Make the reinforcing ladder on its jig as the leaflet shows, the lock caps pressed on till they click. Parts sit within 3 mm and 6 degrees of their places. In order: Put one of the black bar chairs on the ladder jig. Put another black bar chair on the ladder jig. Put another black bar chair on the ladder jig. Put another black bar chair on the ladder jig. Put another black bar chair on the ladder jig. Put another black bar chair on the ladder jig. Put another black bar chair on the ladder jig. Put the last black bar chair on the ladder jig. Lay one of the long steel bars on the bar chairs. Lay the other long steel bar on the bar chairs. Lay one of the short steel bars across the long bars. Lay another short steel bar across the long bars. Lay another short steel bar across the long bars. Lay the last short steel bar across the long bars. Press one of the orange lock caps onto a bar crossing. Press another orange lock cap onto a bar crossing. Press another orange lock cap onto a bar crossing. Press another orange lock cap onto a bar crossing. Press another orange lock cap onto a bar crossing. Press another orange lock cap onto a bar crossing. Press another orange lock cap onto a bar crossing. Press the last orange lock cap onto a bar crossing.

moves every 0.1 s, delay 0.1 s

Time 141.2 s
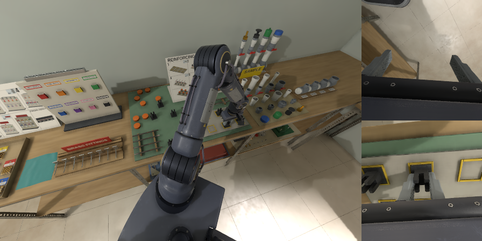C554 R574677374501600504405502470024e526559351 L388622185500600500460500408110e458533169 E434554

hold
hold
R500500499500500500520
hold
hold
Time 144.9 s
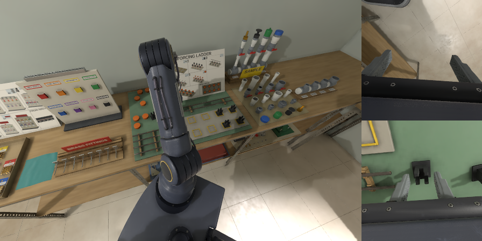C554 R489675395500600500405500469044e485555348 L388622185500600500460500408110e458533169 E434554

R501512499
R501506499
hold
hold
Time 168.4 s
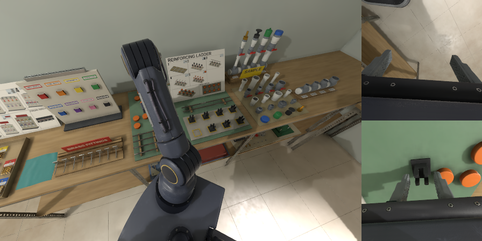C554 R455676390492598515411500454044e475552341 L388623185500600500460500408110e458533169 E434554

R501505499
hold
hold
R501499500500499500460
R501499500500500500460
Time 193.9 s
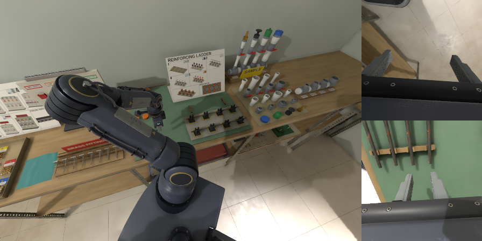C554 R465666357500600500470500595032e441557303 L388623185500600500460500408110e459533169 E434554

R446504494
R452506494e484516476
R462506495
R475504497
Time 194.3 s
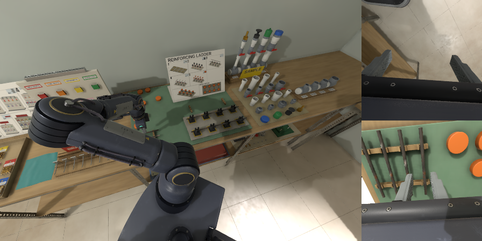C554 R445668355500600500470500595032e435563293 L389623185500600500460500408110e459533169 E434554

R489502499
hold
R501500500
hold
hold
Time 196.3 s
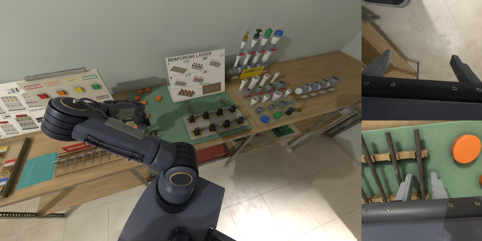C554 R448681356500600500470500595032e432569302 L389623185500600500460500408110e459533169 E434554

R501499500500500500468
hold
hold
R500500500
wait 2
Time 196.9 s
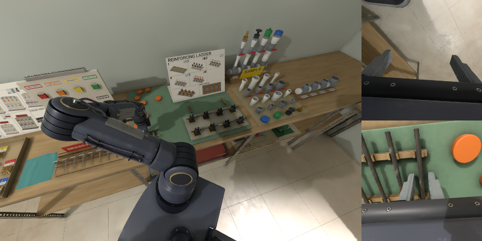C554 R448681356500600500470500595009e432569302 L389623185500600500460500408110e459533169 E434554

hold
hold
R501497501e498501496
R504483501
R509468502501499500500
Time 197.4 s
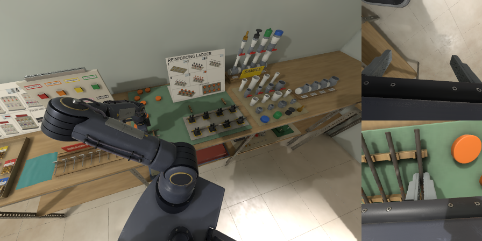C554 R448680356500600500470500595007e432568301 L389623185500600500460500408110e459533169 E434554

R523462505500493500500
R538466508500487500500
R550479511500483500500e523478523
R555492513500483499500e523484533
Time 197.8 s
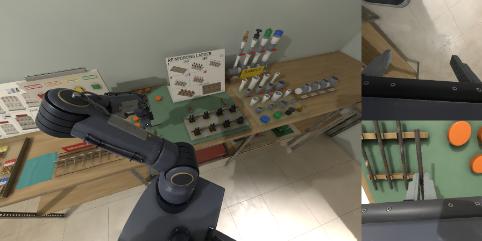C554 R459666359499600500458499591007e442556304 L389623185500600500460500408110e459532169 E434554

R557499514500483499500e527487540
R559500514500483500500e532488541
R558499513500483500500
R557499513500482499500
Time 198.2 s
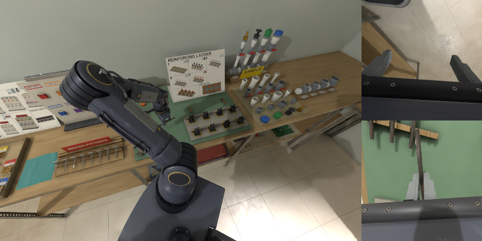C554 R482665365499600500437499578007e454551321 L388623185500600500460500408110e459533169 E434554

R557499513500482499500
R558500514500483500500
R558500513500483500500
R557499513500483500500e537503528
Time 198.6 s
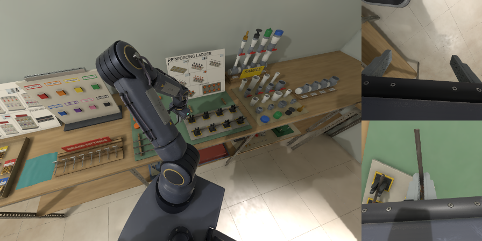C554 R506666371499600500420500560007e471549335 L388622185500600500460500408110e458533169 E434554

R557499513501483500500e535506527
R558499513501482500500
R559499513500482499500
R558499513500483499500
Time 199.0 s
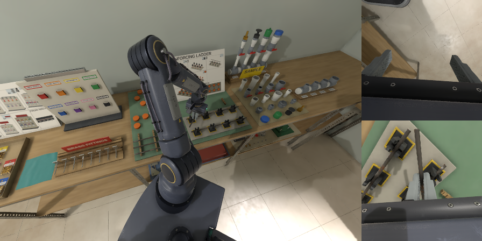C554 R529666377499600500407499537007e486552346 L388623185500600500460500408110e458533169 E434554

R558499513500483500500
R557499513501483500500
R557499512501483500500e533521520
R557499512500483500500
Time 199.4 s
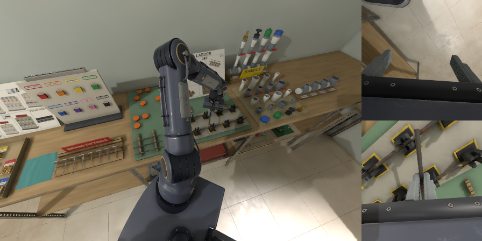C554 R552666383499600500401499513007e500560355 L388622185500600500460500408110e458533169 E434554

R557500513500483499500
R557501513501483499500
R557503512501483500500
R556504512500483500500
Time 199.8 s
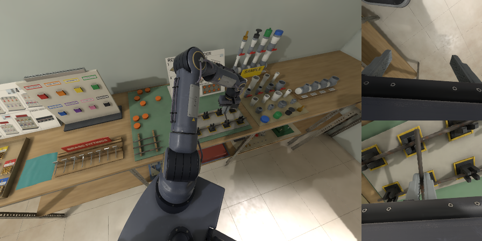C554 R576666389500600500401500488007e517571361 L388623185500600500460500408110e458533169 E434554

R546505510501486500500
R536505508501489500500
R519503504501494499500
hold
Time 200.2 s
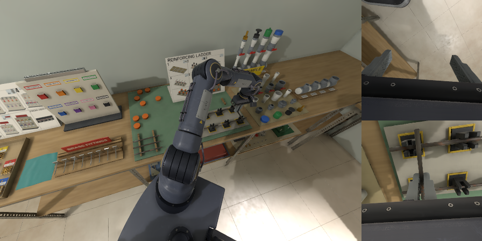C554 R594669393499600500405499470007e529580362 L388622185500600500460500408110e458533169 E434554

hold
hold
R500499499
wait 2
R499499499
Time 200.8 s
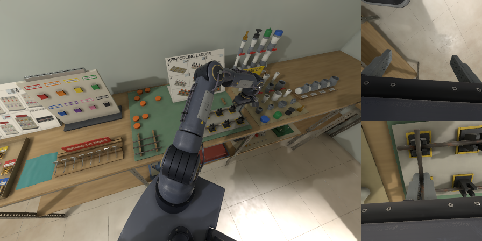C554 R594669393500600500405500470007e529580362 L388622185500600500460500408110e458533169 E434554

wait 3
R500503499
R500507499
R500509499
R500508499
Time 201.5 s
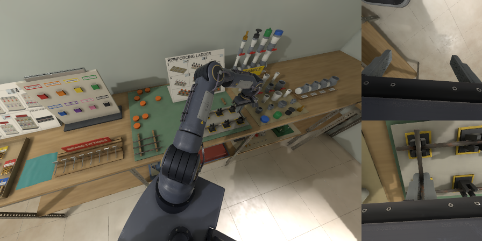C554 R594671393500600500405500470007e529581363 L388622185500600500460500408110e458533169 E434554

R500507499
R500507499e500507503
hold
hold
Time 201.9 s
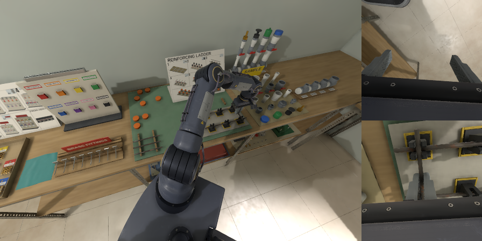C554 R594674393500600500405500470007e529584364 L388622185500600500460500408110e458533169 E434554

hold
R499500499500500500525
hold
hold
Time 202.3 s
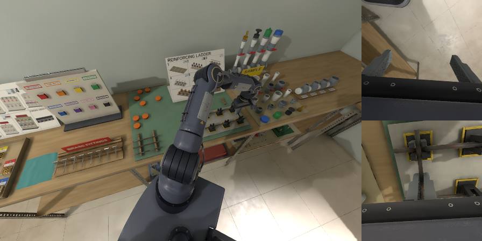C554 R594674393500600500405500470014e529583364 L388622185500600500460500408110e458533169 E434554

R500499499
hold
hold
R499497499
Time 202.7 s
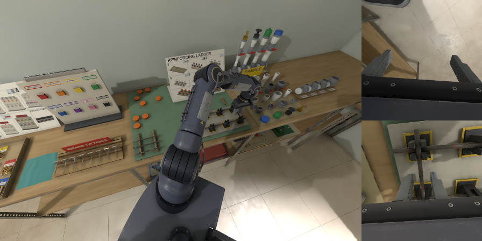C554 R594674393500600500405500470032e529583364 L388622185500600500460500408110e458533169 E434554

R491487497500496500500
R480476493500492500500
R464477489500487500500
R451486484500484500500
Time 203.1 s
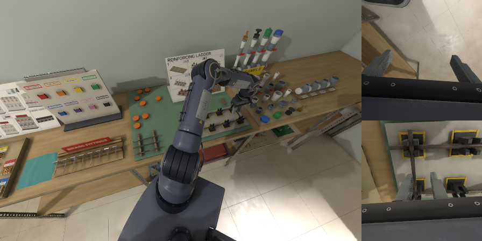C554 R586668391500600500408500460032e523574361 L388622185500600500460500408110e458533169 E434554

R444495482500482500500
R444498481500482500500e467466483
R444499482499482501500
R444499482499482501500
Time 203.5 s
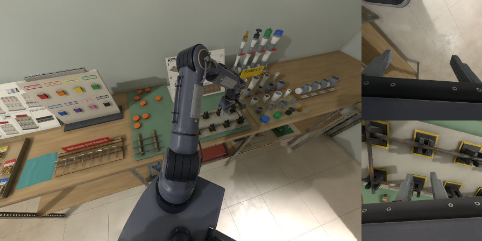C554 R564666383500600500421500438032e509559354 L388622185500600500460500408110e458533169 E434554

R443499482500481500500
R445499482500482500500
R443499482500482500500
R444499482499482500500
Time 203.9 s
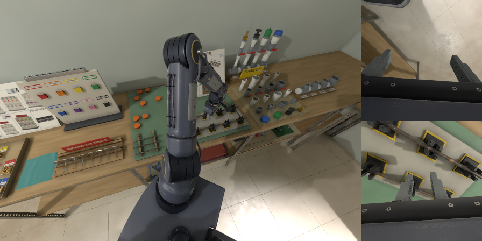C554 R541666376500600501440501420032e502547343 L388622185500600500460500408110e458533169 E434554

R444500482499482500500
R444500482500482501500e488484477
R444500482500482501500
R445499482500483500500
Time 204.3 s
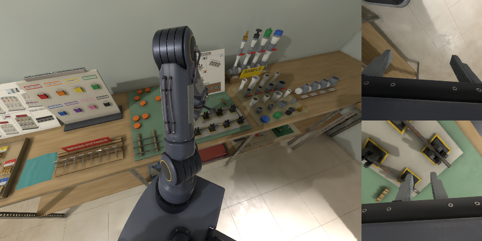C554 R517666368500600500463500407032e497541333 L388623185500600500460500408110e458533169 E434554

R445499482500482500500
R444499482500482501500
R444500482499482501500
R445500482499482500500
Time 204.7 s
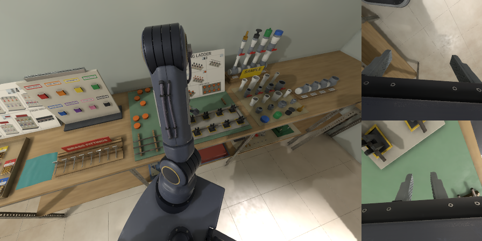C554 R494666361500600500488500401032e492537326 L388623185500600500460500408110e458533169 E434554

R444500483500482500500
R444500482500482501500e473500487
R444503482500482501500
R446505482500483500500
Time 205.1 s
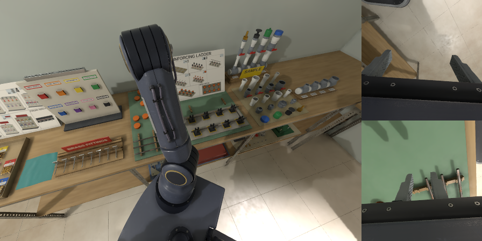C554 R471667353500600500514500401032e481537321 L388623185500600500460500408110e458533169 E434554

R454506485500485500500
R466505489500489501500
R482503494500494501500
R494501498500497501500
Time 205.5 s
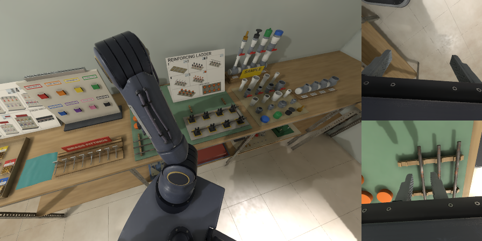C554 R456669348501600500530500405032e472540319 L388623185500600500460500408110e459533169 E434554

hold
hold
hold
hold
hold
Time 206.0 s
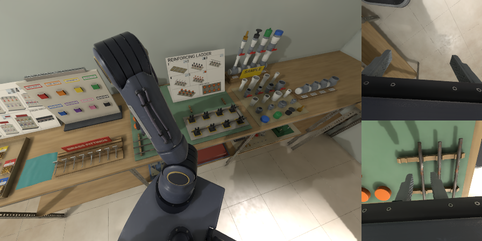C554 R456669348500600500531500405032e472540319 L388623185500600500460500408110e458533169 E434554

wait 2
R498508499
R494517498
R491523497
R490522496
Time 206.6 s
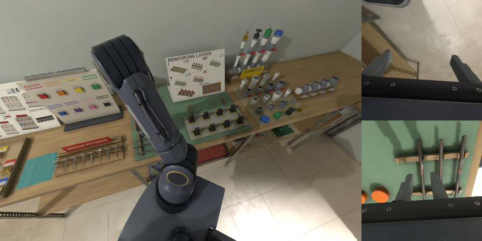C554 R454675348500600500531500405032e467544322 L388623185500600500460500408110e458533169 E434554

R492518497
R495513498
R498507499
hold
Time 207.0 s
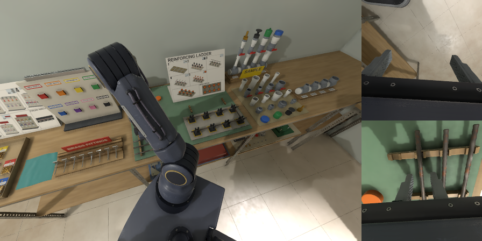C554 R451681347500600500531500405032e462548325 L388623185500600500460500408110e459533169 E434554

hold
R501499499499500500468
hold
hold
hold
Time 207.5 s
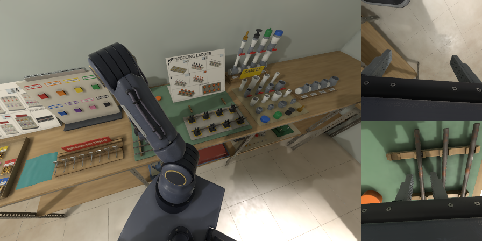C554 R451681347500600499531499405028e462548326 L388623185500600500460500408110e459533169 E434554

hold
hold
R501497500
R503483501
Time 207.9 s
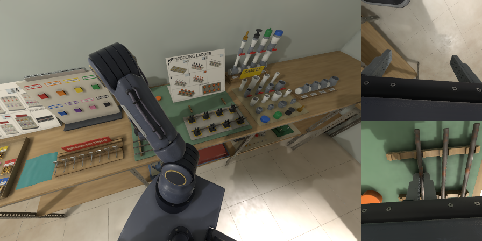C554 R451681347500600499531499405007e463548325 L388623185500600500460500408110e459533169 E434554

R508467503501502500500
R522461506501509500500
R537466510500516500500e535478485
R549479515500520500500e533486497
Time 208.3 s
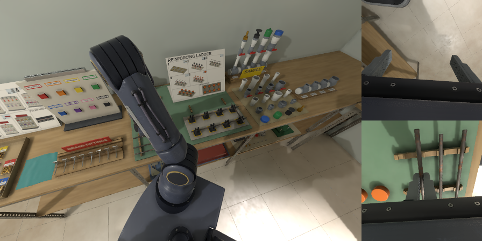C554 R457669349500600500523500403007e475538319 L389623185500600500460500408110e459533169 E434554

R554492517500521500500e528493506
R557499517500521499500e525498512
R556500517500521500500e523500513
R556499517500520500500
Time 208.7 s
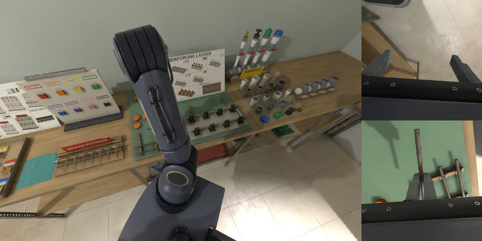C554 R479666356500600500494500400007e486537322 L388623185500600500460500408110e458533169 E434554

R556499517500520499500
R556499517500520499500
R556500517500521500500
R557500517500521500500
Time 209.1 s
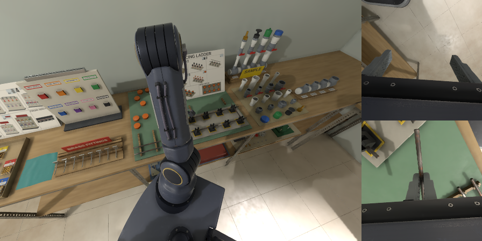C554 R501665363500600500465500406007e494538329 L388623185500600500460500408110e458533169 E434554

R555500516500520499500
R555499517500520499500
R555499517501520500500
R556499517501521500500e507519526
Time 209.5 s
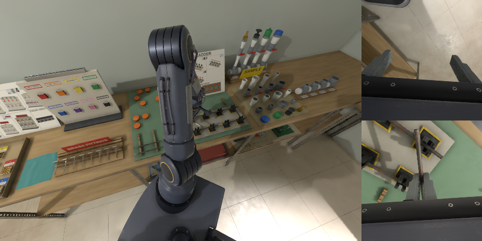C554 R524665371500600499439500421007e498543337 L388623185500600500460500408110e458533169 E434554

R554500516500520500500
R556500517500520499500
R556501517500520499500
R556503517501521500500
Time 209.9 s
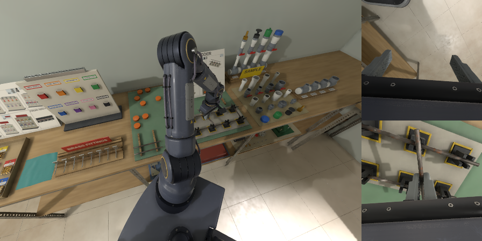C554 R547666378500600500419500442007e502553349 L388622185500600500460500408110e458533169 E434554

R554505516501521500500
R547505513500518500500
R536505510500513499500
R521503506501507499500
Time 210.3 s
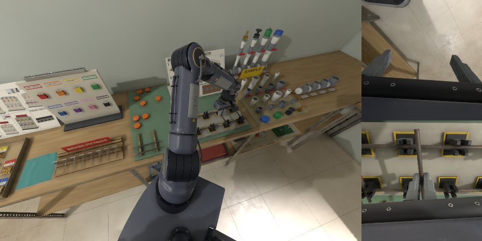C554 R567668384499600499406499466007e511565358 L388622185500600500460500408110e458533169 E434554

hold
hold
R499499499500500500500
R500500499
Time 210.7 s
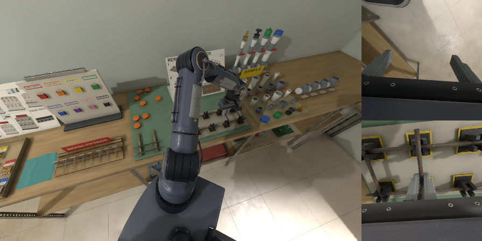C554 R571669386500600500405500469007e512566359 L388622185500600500460500408110e458533169 E434554

R500503499
R500507499
R499509499500501500500
R500509499
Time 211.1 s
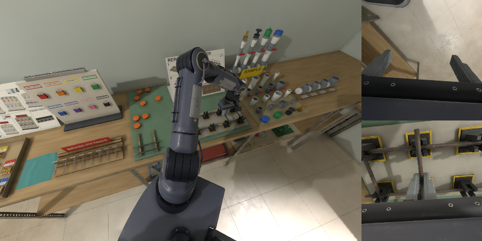C554 R570671386500600500405500470007e512567360 L388622185500600500460500408110e458533169 E434554

R500508499
R500507499
hold
hold
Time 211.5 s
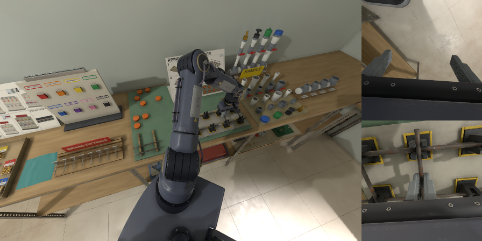C554 R570674386500600500405500470007e513569360 L388622185500600500460500408110e458533169 E434554

hold
hold
hold
R499499499
hold
hold
hold
R500499499500500500525
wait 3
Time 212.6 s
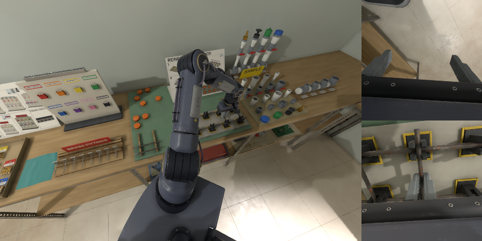C554 R570674386500600500405500470007e513569360 L388622185500600500460500408110e458533169 E434554

hold
hold
hold
hold
R495493497500498500500
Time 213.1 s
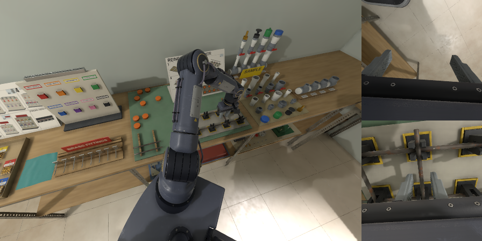C554 R570674385500600500405500470032e513569360 L388622185500600500460500408110e458533169 E434554

R488481494500493500500e489484491
R476476490500488500500
R464482484500484500500
R455491481500482500500
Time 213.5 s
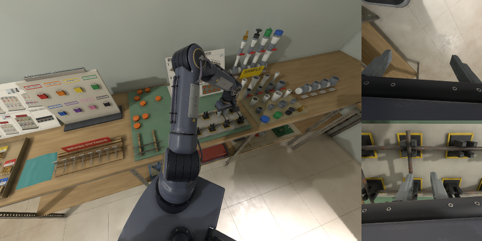C554 R561667382500600500410500456032e507559354 L388622185500600500460500408110e458533169 E434554

R451496479500481500500
R450499479500480500500
R450500479499480501500
R450500479499480501500
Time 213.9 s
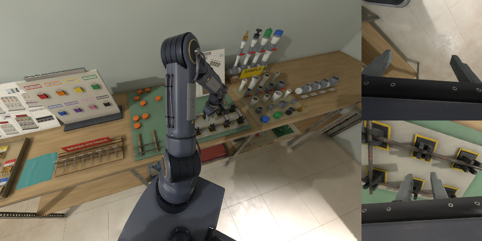C554 R541666373500600500426500433032e501547343 L388622185500600500460500408110e458533169 E434554

R451499480500481500500
R451499480500481500500e491483475
R451499480500481500500e491486478
R452500480500481500500
